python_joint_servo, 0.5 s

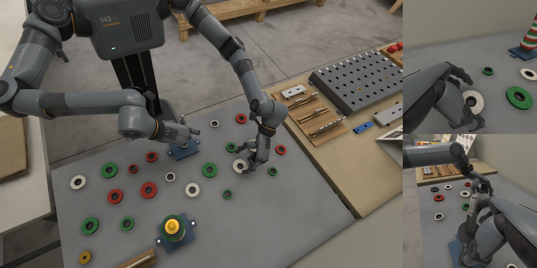R joints 64 51 -58 106 94 -53 27, 536 35 938, -39 32 -86, 70 71 -6, 25, tips 18 18 108, 26 74 109, 6 45 64, -13 42 57. L joints 41 43 -27 73 79 -58 18, 703 210 841, -15 -57 -81, -99 15 8, 45, tips 17 -4 124, 27 -88 125, 6 -44 75, -13 -40 67. Torso joints 589. Camera 873 -102 1555, -42 27 -87, 45 89 6
right.servo_j([1.112, 0.893, -1.016, 1.858, 1.640, -0.933, 0.471])
right.gripper.move(0.025)
right.move_thumb(0.018, 0.018, 0.108)
right.move_index(0.026, 0.074, 0.109)
right.move_middle(0.006, 0.045, 0.064)
right.move_ring(-0.013, 0.042, 0.057)
left.servo_j([0.718, 0.745, -0.468, 1.275, 1.373, -1.019, 0.318])
left.gripper.move(0.045)
left.move_thumb(0.017, -0.004, 0.124)
left.move_index(0.027, -0.088, 0.125)
left.move_middle(0.006, -0.044, 0.075)
left.move_ring(-0.013, -0.040, 0.067)
torso.move(0.589)

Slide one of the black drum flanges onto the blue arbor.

right.servo_j([1.000, 0.830, -1.090, 1.794, 1.541, -0.833, 0.398])
right.gripper.move(0.010)
right.move_thumb(0.019, 0.022, 0.107)
right.move_index(0.027, 0.070, 0.108)
right.move_middle(0.006, 0.045, 0.065)
left.move_index(0.028, -0.088, 0.126)
